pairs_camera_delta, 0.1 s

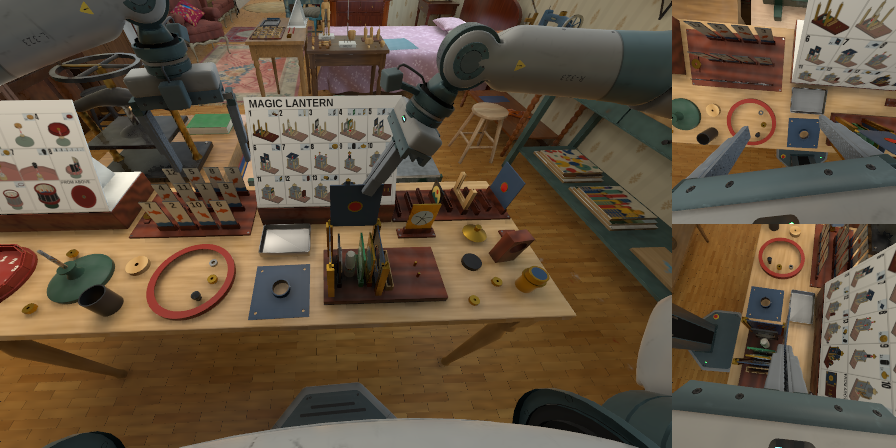R 70 -77 511, -42 60 68, -3 -76 65, 2. L -258 -135 507, 0 65 76, 97 -20 16, 128. Base. Camera 608, 0 -65 -76

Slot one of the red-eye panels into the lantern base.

R: position x=+0 y=+9 z=+11 rotation rx=-0.1 ry=+0.0 rz=+0.0 grip=-2 | L: position x=+0 y=+0 z=+0 | base forward=+0 left=+0 turn_left=+0.0
